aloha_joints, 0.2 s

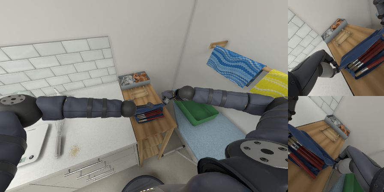R joints 49 75 -68 120 41 -50 51, 495 -313 984, 6 1 -100, 99 12 6, 0, tips 14 41 125, 16 53 126, 7 45 63, -10 43 56, -22 42 51. L joints 88 6 -110 101 42 -74 101, 498 -85 986, 5 0 -100, -99 16 -5, 0, tips 14 -41 125, 16 -54 125, 7 -45 63, -10 -43 56, -22 -42 51. Torso joints 798. Base. Head -20 46. Camera 126 -28 1511, 66 -24 -72, -34 -94 0
[1.538, 0.101, -1.921, 1.758, 0.738, -1.283, 1.755, 0.00, 0.014, -0.041, 0.125, 0.016, -0.054, 0.125, 0.007, -0.045, 0.063, -0.010, -0.043, 0.056, -0.022, -0.042, 0.051, 0.848, 1.314, -1.184, 2.090, 0.723, -0.864, 0.895, 0.00, 0.014, 0.041, 0.125, 0.016, 0.053, 0.126, 0.007, 0.045, 0.063, -0.010, 0.043, 0.056, -0.022, 0.042, 0.051, 0.798, 0.000, 0.000, 0.000, -0.350, 0.797]

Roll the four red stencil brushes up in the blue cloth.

[1.552, 0.102, -1.911, 1.727, 0.716, -1.279, 1.744, 0.00, 0.019, -0.078, 0.105, 0.023, -0.020, 0.106, 0.007, -0.045, 0.063, -0.010, -0.043, 0.056, -0.021, -0.041, 0.052, 0.873, 1.293, -1.165, 2.051, 0.744, -0.844, 0.851, 0.01, 0.020, 0.077, 0.105, 0.025, 0.016, 0.104, 0.007, 0.045, 0.063, -0.011, 0.042, 0.056, -0.022, 0.042, 0.051, 0.798, 0.000, 0.000, 0.000, -0.350, 0.797]
